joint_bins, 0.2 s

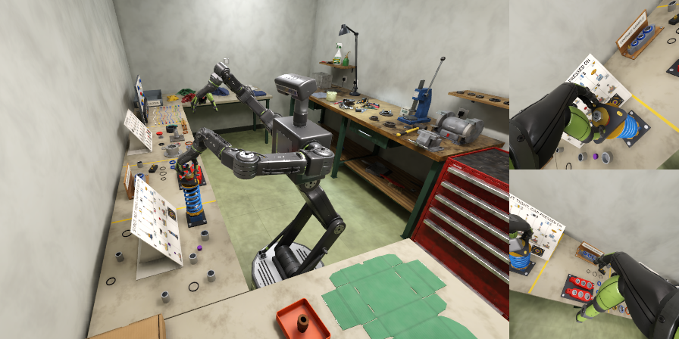R joints 144 69 -97 106 -87 102 -135, 400 -360 524, 0 0 -100, 98 -20 0, 96, tips 15 -13 123, 24 106 124, 6 106 125, -10 41 66, -22 39 60. L joints 96 -1 -88 74 62 -76 63, 550 -124 298, 0 1 -100, -97 26 0, 44, tips 15 -17 124, 24 -76 125, 6 -76 125, -10 -41 66, -21 -39 60. Torso joints 461. Base. Camera 607 951 929, -30 -80 -51, -94 35 0

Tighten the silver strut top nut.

128 128 128 128 128 128 128 255 128 128 128 128 128 128 128 128 128 128 128 128 128 128 128 128 128 128 128 128 128 128 117 128 128 128 128 128 128 128 128 128 128 128 128 128 128 128 128 128 128 128
